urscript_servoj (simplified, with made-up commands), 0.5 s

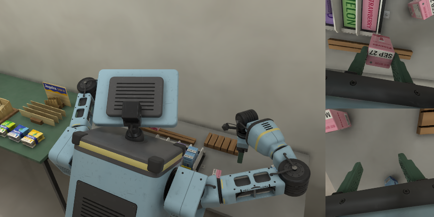R joints 143 66 -106 114 -79 91 -53, 452 -338 139, 0 0 -100, 99 17 0, 72. L joints 135 31 -90 101 104 -95 67, 489 121 190, 0 1 -100, 7 100 1, 46. Torso joints 371. Base. Camera -495 -457 1104, 70 38 -61, 44 -90 -5
right: servoj([2.4885, 1.1513, -1.8480, 1.9981, -1.3830, 1.5868, -0.9164])
right: rq_move(88)
left: servoj([2.3631, 0.5435, -1.5721, 1.7655, 1.8232, -1.6660, 1.1679])
left: rq_move(149)
set_torso([0.371])
set_base([0.000, 0.000, 0.0000])

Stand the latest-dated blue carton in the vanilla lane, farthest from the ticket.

right: servoj([2.4846, 1.2521, -1.8769, 1.7375, -1.4465, 1.6188, -0.4738])
left: servoj([2.3929, 0.4525, -1.5556, 1.7763, 1.8719, -1.6577, 1.3462])
left: rq_move(155)
set_base([0.000, 0.000, 0.0001])
